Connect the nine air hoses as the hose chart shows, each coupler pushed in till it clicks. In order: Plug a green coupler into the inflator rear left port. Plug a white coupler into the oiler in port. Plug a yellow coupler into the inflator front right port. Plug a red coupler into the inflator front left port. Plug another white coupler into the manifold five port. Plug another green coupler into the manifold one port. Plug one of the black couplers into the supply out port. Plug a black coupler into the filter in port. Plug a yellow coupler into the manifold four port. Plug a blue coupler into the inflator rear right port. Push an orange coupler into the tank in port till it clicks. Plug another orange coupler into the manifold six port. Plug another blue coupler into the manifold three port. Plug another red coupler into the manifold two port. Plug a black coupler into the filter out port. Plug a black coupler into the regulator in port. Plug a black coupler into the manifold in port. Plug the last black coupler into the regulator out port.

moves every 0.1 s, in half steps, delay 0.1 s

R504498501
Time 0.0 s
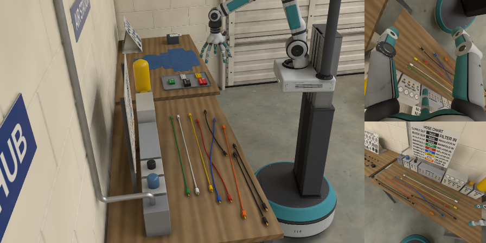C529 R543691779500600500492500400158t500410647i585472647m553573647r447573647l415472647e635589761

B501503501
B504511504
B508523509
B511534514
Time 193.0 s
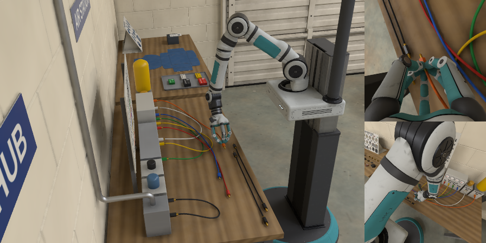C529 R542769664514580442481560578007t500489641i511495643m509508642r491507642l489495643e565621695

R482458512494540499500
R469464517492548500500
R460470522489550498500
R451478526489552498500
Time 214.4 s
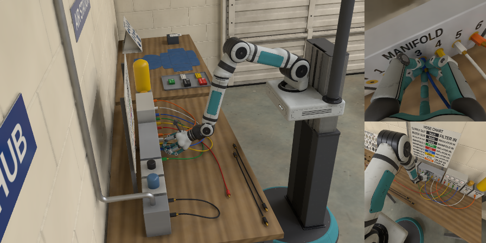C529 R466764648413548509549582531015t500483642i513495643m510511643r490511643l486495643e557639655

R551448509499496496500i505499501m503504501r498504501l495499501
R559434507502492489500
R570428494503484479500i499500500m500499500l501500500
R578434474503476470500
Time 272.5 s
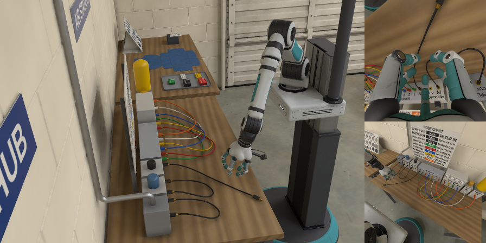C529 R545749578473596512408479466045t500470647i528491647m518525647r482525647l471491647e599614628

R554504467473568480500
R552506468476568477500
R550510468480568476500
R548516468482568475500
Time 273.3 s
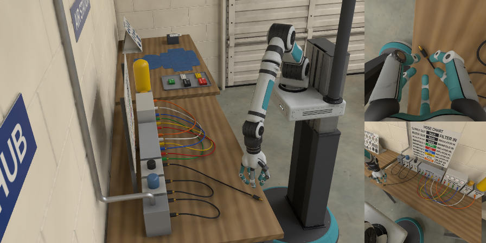C529 R567756563506600493421509560045t500470647i528491647m518525647r482525647l471491647e599617625

R504526501499510496500
R500514502
R500506502
hold
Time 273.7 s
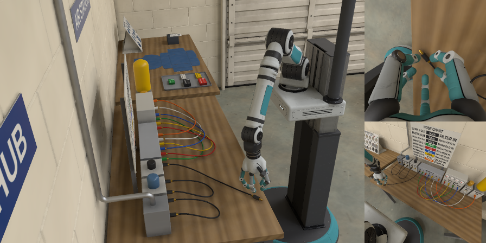C529 R568762562510599492427513568045t500470647i528491647m518525647r482525647l471491647e597621623

hold
hold
R501516506
R500534508498498500500
R498542509
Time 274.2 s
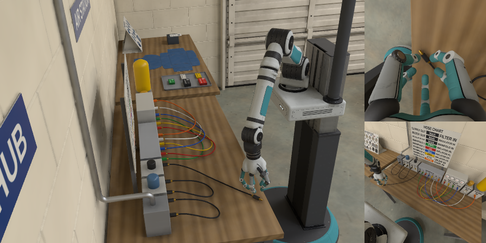C529 R568763562509599492427513567045t500470647i528491647m518525647r482525647l471491647e596622622

R500540508500498500500
R501538506500498500500
R503534503
R500522502
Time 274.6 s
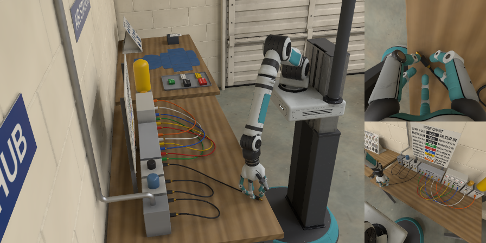C529 R567773564510599491426513566045t500470647i528491647m518525647r482525647l471491647e593628619

R500512502t500502500i498501500m499498500r501499500l502501500
Rt500501500i495502500m497496500r503496500l505502500
R501504504t500501500m497496500
Ri495502500m497496500r503496500l505502500
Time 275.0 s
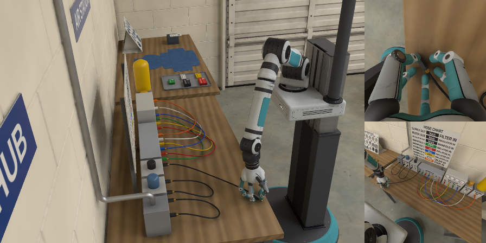C529 R567776563510599491426513566043t500469647i527491647m517523647r483524647l473491647e593630618

Rt500502499i498501499m499499499r501499499l502500499
Rt500506498i495502497m497496497r503496497l505502497
Rt500509497i491503495m495493495r505493495l509503495
Rm495493496
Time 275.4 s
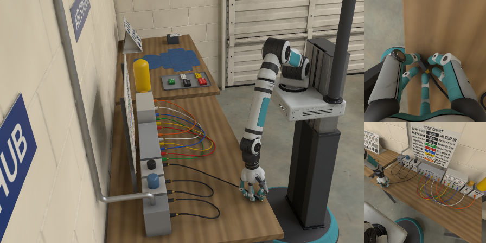C529 R567776563510599491426514566037t500469646i522493646m514519646r486520645l478493646e593630618

Rt500506498r503495498
R503502503m498497499
R503502503500500498500t500505499
R501498506489500486500i499500500l501500500
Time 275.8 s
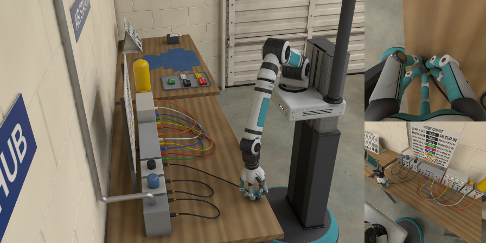C529 R567776563510599491426514566027t500474645i514496642m511515643r489515643l485495642e592630618

R498494509478500474500m498496499r502497499
R494490510472500467500t500505498i498500500m497496499r503496499l502500500
R494488510467500463500t500506498m497495498
R494490508467500464500i498501500l502501500
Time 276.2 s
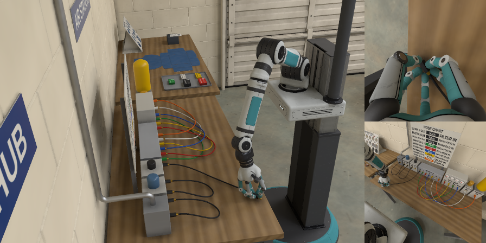C529 R567775564525594478430534563026t500475646i514495642m511515644r489515644l486495642e586631622

R493492506473500471500m497496498r503496498
R497494503481500482500t500502499i498501499l502501499
Ri497501499m496497498r503497498l503501499
R502498502t500502500m497498499r503498499
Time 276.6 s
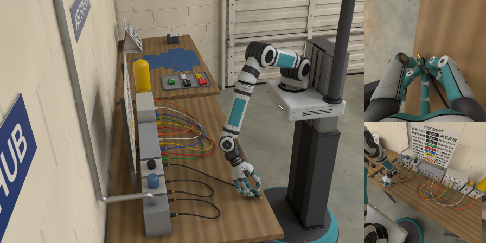C529 R566774565544581461439558554017t500481644i512496642m510511643r490512643l487496642e577636627

Rm497498499
Rr503498499
Rt500501500i497501499m496497498r504497498l503501499
Rt500501500
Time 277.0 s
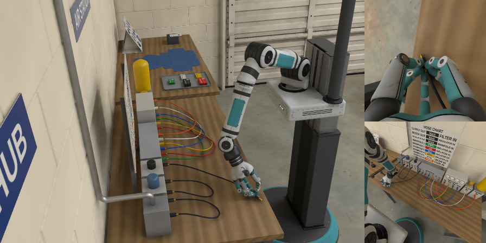C529 R566774564544580460440559553015t500482644i511496642m509511643r490511643l488496642e577636627

Rt500501500
Rt500501500i497502499m496497498r504497498l503502499
Rt500501500
Rt500501500i496502499m496496498l504502499
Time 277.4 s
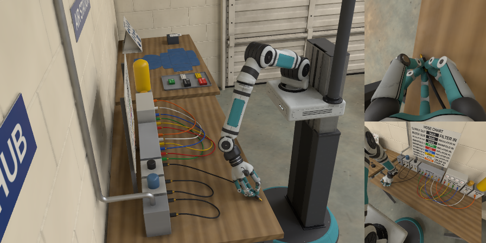C529 R566774564544580460440559553014t500483644i511496643m509511643r490511643l489496643e577636627

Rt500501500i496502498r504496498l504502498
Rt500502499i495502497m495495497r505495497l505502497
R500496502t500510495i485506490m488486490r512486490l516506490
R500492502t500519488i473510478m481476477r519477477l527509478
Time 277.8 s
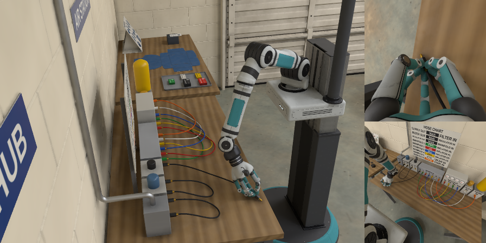C529 R566774564544580460440559553013t500485643i511496643m509510644r490511644l489496643e577636627

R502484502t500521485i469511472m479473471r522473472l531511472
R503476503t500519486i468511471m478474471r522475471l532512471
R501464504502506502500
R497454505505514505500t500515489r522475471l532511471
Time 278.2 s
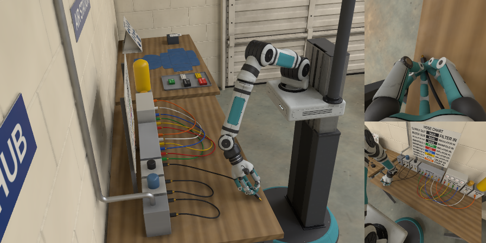C529 R566771564544580460440559553004t500493639i510497643m509507643r491507643l490496643e578634627

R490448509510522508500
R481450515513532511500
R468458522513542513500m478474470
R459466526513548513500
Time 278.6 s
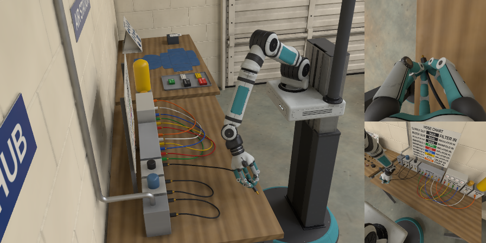C529 R564763566536584460445554564004t500493640i510497643m509507644r491508643l490496643e583623632

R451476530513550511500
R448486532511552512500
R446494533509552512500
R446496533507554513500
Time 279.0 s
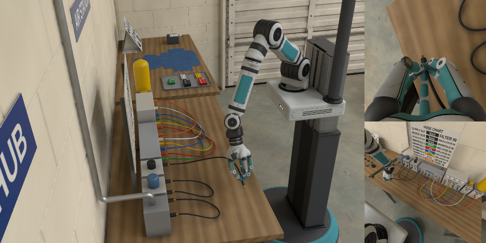C529 R552757572510591459471542586004t500493640i510497643m509507644r491508644l490496643e587615637

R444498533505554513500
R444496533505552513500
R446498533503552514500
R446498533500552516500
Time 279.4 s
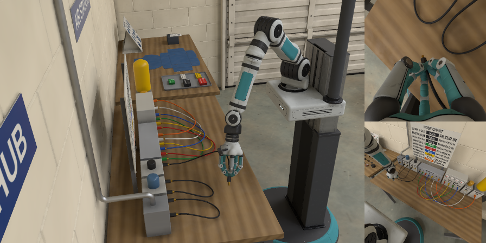C529 R539756579487592464504537593004t500493640i510497643m509507644r491508644l490496643e588613639

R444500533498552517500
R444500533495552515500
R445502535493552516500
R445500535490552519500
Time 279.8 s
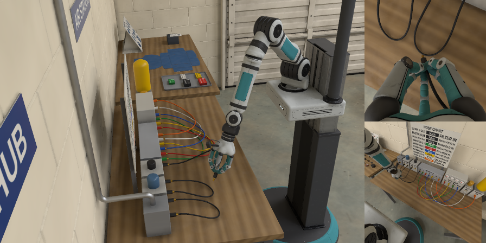C529 R528756585467590471531540586004t500493640i510497643m509507644r491508644l490496643e587613639

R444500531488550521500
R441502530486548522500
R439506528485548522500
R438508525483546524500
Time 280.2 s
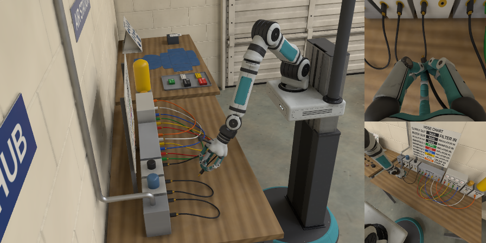C529 R513756592444581482557553563004t500493639i510497643m509507644r491508644l490496643e585617637

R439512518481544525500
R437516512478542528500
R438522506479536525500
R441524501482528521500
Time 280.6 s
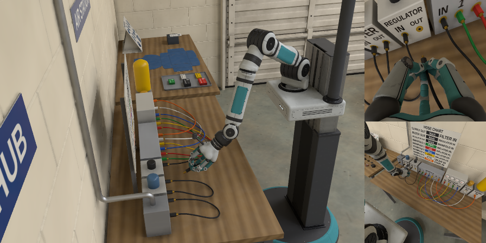C529 R498759597426567493562571534004t500493639i510497643m509507644r491508644l490496643e579626633

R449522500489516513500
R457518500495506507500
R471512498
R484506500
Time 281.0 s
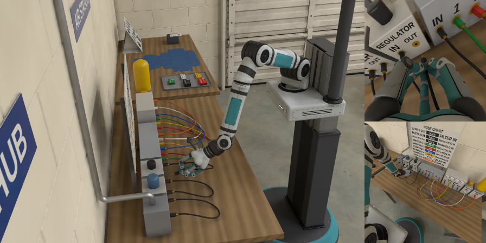C529 R486764596419559498558579519004t500493639i510497643m509507644r491508644l490496643e574637630

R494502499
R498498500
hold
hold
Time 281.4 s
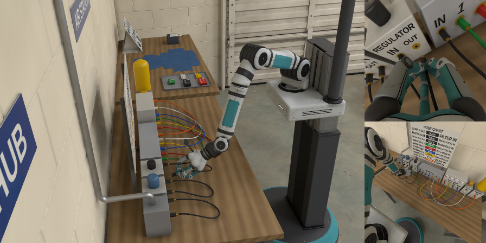C529 R484765596419559498557580519004t500493639i510497643m509507644r491508644l490496643e572639630

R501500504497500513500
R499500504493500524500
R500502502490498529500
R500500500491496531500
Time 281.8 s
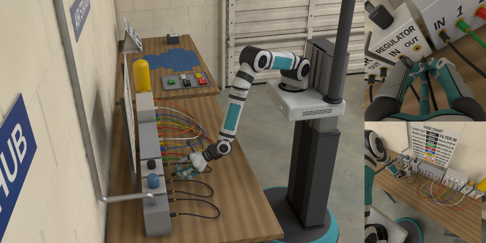C529 R483765596413549496548586516004t500493639i510497643m509507644r491508644l490496643e572641629

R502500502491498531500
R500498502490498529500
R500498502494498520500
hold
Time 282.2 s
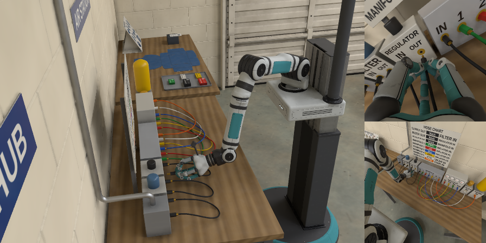C529 R483765596405530492529595511004t500493639i510497643m509507644r491508644l490496643e570650626

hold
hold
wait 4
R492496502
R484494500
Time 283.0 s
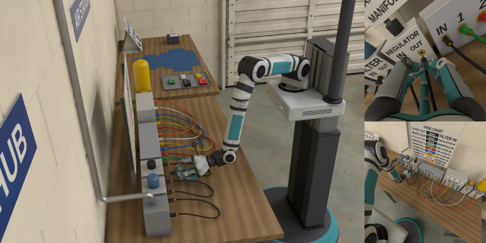C529 R483764596404528492527596511004t500493639i510497643m509507644r491508644l490496643e570652626

R484496500
R489500498
R494500499
R496500501
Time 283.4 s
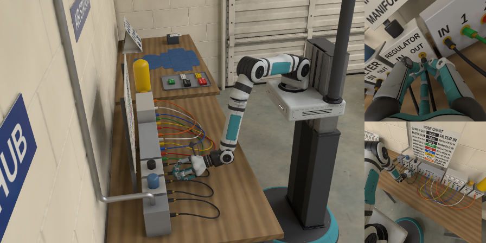C529 R479764595404528492527596511004t500493639i510497643m509507644r491508644l490496643e569652626

R498502500
R498502500
R496500501
R492498500
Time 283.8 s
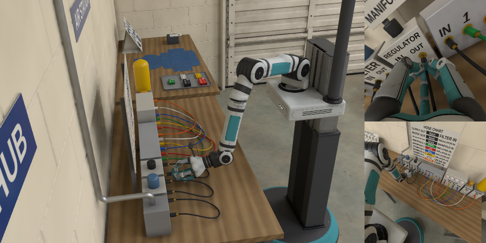C529 R478765595404528492527596511004t500493639i510497643m509508644r491508644l490497643e569653626

R488498501r522474470
R488498501
hold
R496498501
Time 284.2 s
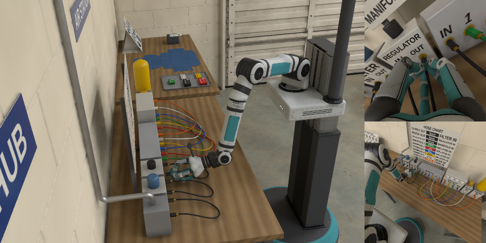C529 R477765595404528492527596511004t500493639i510497643m508508644r491508644l490497643e568654627

hold
hold
R490498500
R484498500
R479496499
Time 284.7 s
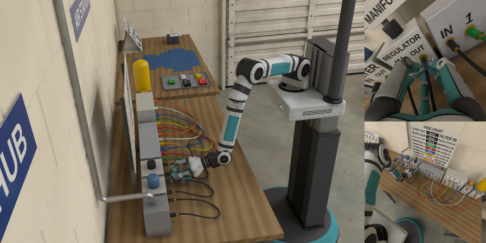C529 R476765595404528492527596511004t500494639i510497643m508508644r491508644l490497643e568654627

R475496498
R472496496
R470496497
R475496498
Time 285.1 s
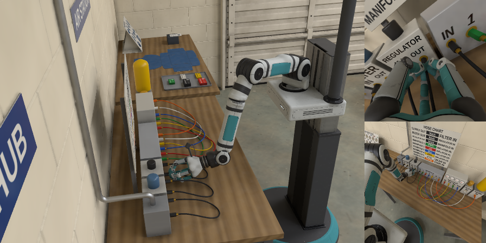C529 R475765594404529492528595511004t500494639i510497643m508508644r491508644l490497643e568655627

R477496497
hold
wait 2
R490496500t500511491i471509475m480476474r520477474l529509475
R502496502t500498500i488504490m490490489r510491489l512504490
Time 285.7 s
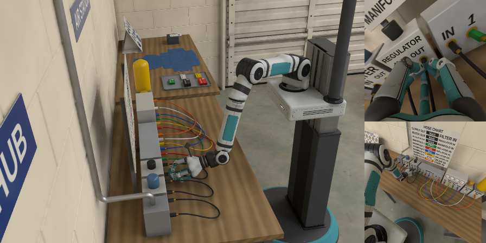C529 R475765594405529492528595511004t500494639i510497643m508508644r491508644l490497643e567655627

R507496503t500483506i510497501m504509500r496509500l490497501
R511494504t500477508i519494504m509517503r491516503l482494504
R524484505i518495504m510519504r490518504l482495504
R536472506t500490503m507511503r492512504l488496503
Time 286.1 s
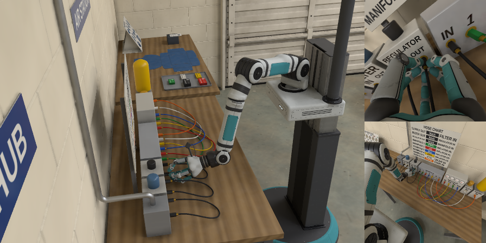C529 R476764595404528492527596511029t500476645i521493645m513518645r487517645l480493645e568654627

R549462509m503504501r497504501
R560456511
R570448511
R579446513
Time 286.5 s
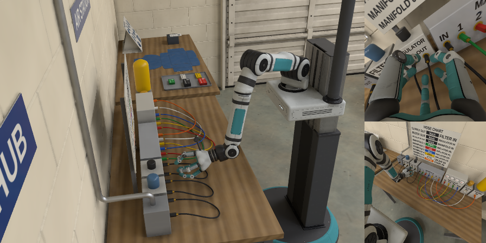C529 R487756596405528491527596511044t500470647i529491646m518525647r482525647l472491647e572644626

R583444512
R583444512
R581444512
R579446515
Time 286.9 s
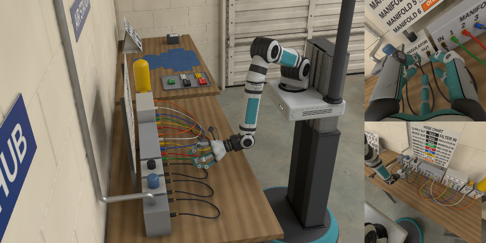C529 R505745598405528491528596511044t500470647i529491646m518525647r482525646l472491647e582631626

R573452512
R561460508
R547468508
R532476507
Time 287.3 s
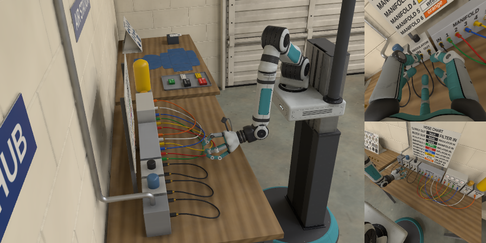C529 R519735600405528491528596511044t500470647i529491646m518525647r482525646l472491647e593620627

R520484506
R513490503
hold
hold
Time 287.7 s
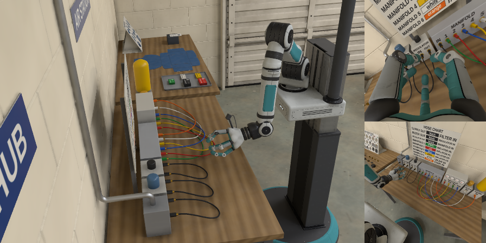C529 R523733601404528492527596511044t500470647i529491646m518525647r482525646l472491647e597616627

hold
hold
hold
hold
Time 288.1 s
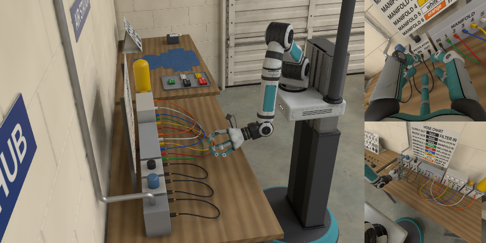C529 R523733601404528492527596511044t500470647i529491646m518525647r482525646l472491647e597616627

hold
hold
hold
hold
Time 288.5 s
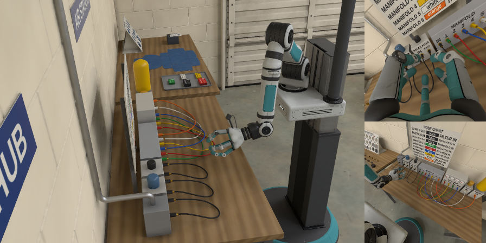C529 R523733601404528492527596511044t500470647i529491646m518525647r482525646l472491647e597616627

done
